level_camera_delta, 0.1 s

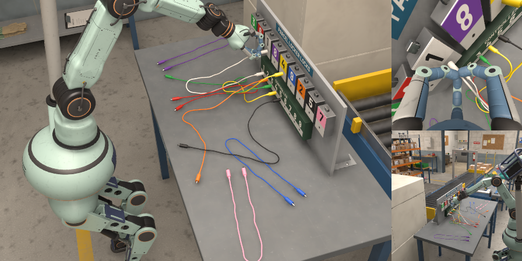R 181 1051 1483, 75 66 4, -61 71 -36, 1, tips 0 -3 129, 9 6 133, -9 7 133. Base. Camera 2088, -4 70 72, 100 6 0

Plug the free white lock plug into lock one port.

R500501499500500501507t500488504i504501500m496501500 B500500500
